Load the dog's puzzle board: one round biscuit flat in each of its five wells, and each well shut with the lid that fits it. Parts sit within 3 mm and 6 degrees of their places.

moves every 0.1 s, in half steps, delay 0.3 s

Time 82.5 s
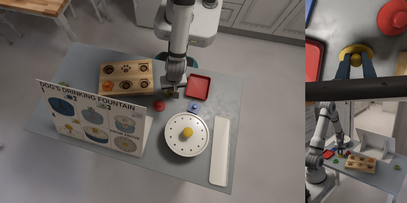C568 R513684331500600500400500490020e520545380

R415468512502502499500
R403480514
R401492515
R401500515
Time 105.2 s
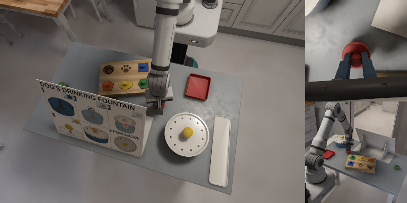C568 R496678313500600499401500490020e512551375

R418476563
R416484564
R416490564
R416496564
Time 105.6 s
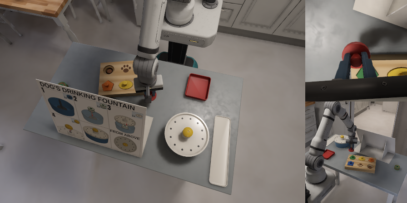C568 R487669321500600499401500490020e508544385

R416500562
R416502562
R416504564
R416508564
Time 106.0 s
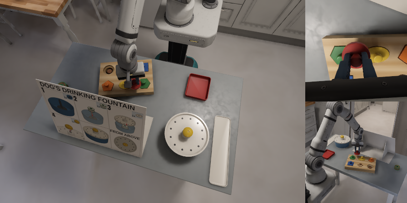C568 R466666336500600499401500490020e501541393

R416512562
R423516558
R432518551
R449520540
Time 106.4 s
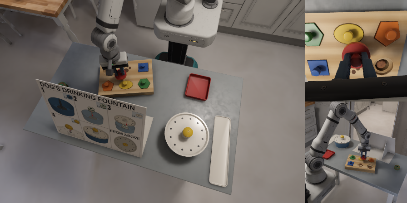C568 R448667350500600499401500490020e492542399

R464520526
R481514515
R493506504
R498500501
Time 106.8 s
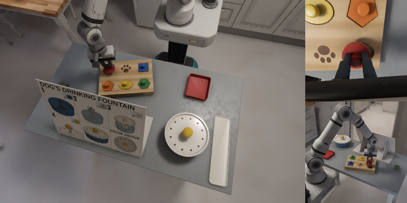C568 R434671361500600500401500490020e483544402

hold
hold
R500506500
R499514498
R499520498
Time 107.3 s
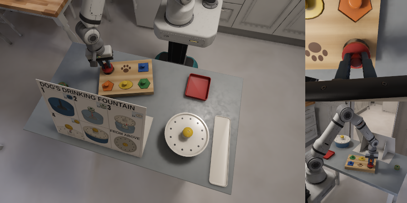C568 R431673363499600500401499490020e481546402

R500522500
R503520501
R500514500
R500508500
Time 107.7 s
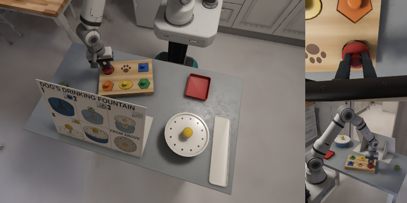C568 R431676363499600500401499490020e480547401

hold
hold
R501500502502500499529
hold
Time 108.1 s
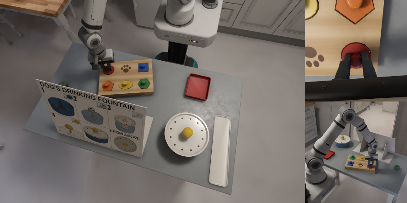C568 R431679363499600500401499490021e478548400

hold
hold
hold
hold
hold
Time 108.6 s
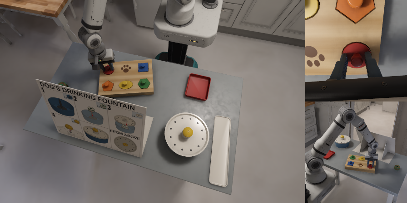C568 R431679363500600501401500490037e478548400

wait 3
R500486500
R500460500
R502438499
R504430500
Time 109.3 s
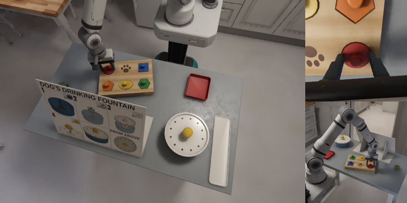C568 R431679363500600501401500490049e478548400

R513424499
R528414501
R545410503
R560414501
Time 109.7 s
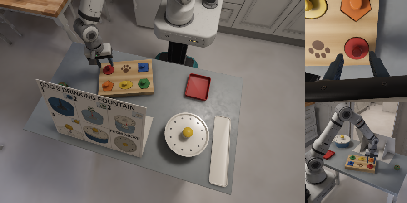C568 R431667363500600500401500490050e484543404

R566430500
R569448501
R557464501499500498500
R542476502
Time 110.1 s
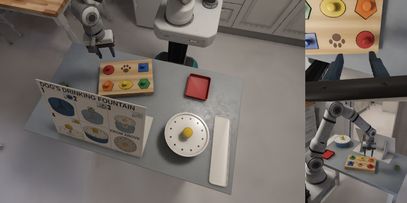C568 R440649363499600500401500490050e497535412

R526488502
R511494499
hold
hold
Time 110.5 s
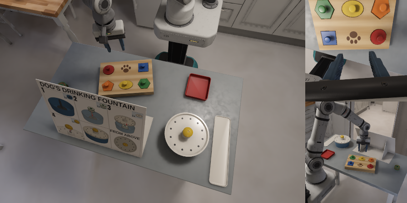C568 R453640364500600500401500490050e508530419

hold
hold
hold
hold
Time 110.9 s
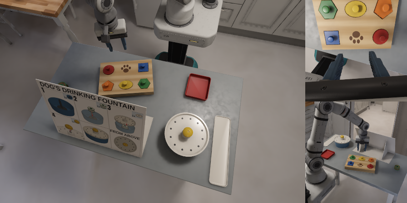C568 R454639363500600500401500490050e509530419

hold
hold
hold
hold
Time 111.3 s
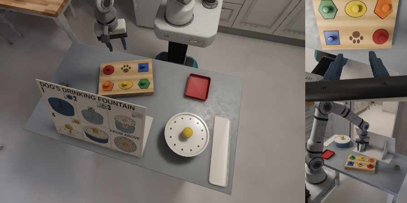C568 R454639363500600500401500490050e509530419

hold
hold
hold
hold
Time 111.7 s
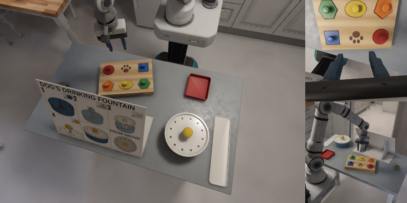C568 R454639363500600500401500490050e509530419

done
